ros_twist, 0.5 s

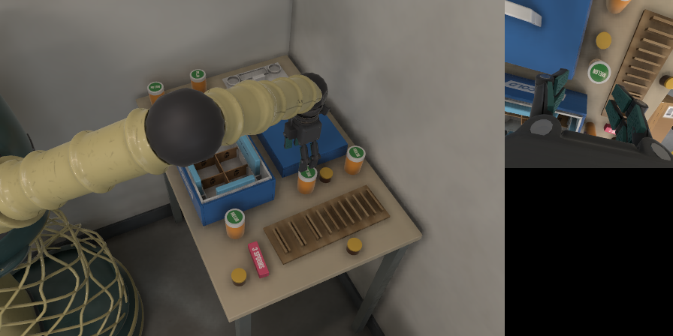R 809 -300 151, 0 0 -100, -11 -99 0, 75. Base. Camera 278 -939 1161, 31 52 -79, 86 -51 0

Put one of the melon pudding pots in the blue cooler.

twist: {linear: {x: 0.034, y: -0.038, z: -0.059}, angular: {x: 0.00, y: 0.00, z: 0.00}}
gripper: {position: 0.075}
cmd_vel: {linear: {x: 0.000, y: 0.000}, angular: {z: 0.000}}
